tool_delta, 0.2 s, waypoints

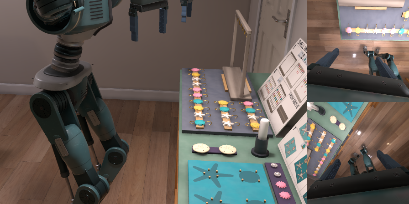R -5 316 1199, 2 100 1, -68 2 -73, 110. L 162 413 1868, 0 100 0, -27 0 -96, 110. Base. Camera 722, 1 41 91, 100 -2 0

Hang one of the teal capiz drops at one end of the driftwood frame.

R500499500500500500500 L500499500500500500500 B508516556
